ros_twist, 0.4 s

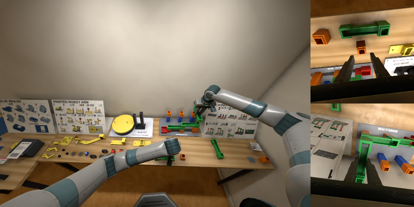R 659 -381 186, 20 -2 -98, 10 100 0, 24. L 467 -111 77, 42 -2 -91, 4 100 0, 52. Base. Camera 138 -8 814, 72 -4 -69, -6 -100 0

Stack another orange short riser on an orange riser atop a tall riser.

right_twist: {linear: {x: 0.000, y: 0.001, z: -0.057}, angular: {x: -0.02, y: -0.02, z: 0.02}}
right_gripper: {position: 0.001}
left_twist: {linear: {x: 0.000, y: 0.000, z: -0.088}, angular: {x: 0.00, y: 0.00, z: 0.00}}
left_gripper: {position: 0.048}
cmd_vel: {linear: {x: 0.000, y: 0.000}, angular: {z: 0.000}}
